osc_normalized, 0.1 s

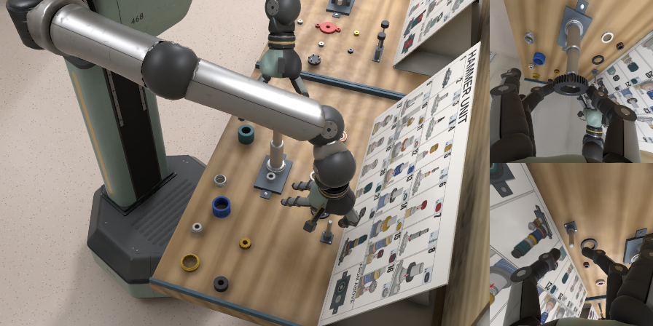R 685 -29 897, -4 20 -98, -98 -18 1, 33, tips 0 -27 145, 23 102 129, 0 24 146, -23 101 131. L 464 51 999, 36 -43 -83, 77 64 0, 50, tips 0 33 145, 23 -82 144, 0 -34 147, -23 -82 144. Camera 1014 -663 1945, -42 46 -78, 74 67 0

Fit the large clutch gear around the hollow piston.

[-0.002, 0.003, -0.011, 0.000, 0.000, 0.000, 0.53, 0.000, 0.024, 0.000, 0.000, 0.000, 0.000, 0.000, -0.016, 0.007, 0.000, 0.000, 0.000, 0.004, 0.004, -0.032, 0.017, 0.001, 0.000, 0.44, 0.000, 0.000, 0.000, 0.000, 0.000, 0.000, 0.000, 0.000, 0.000, 0.000, 0.000, 0.000]
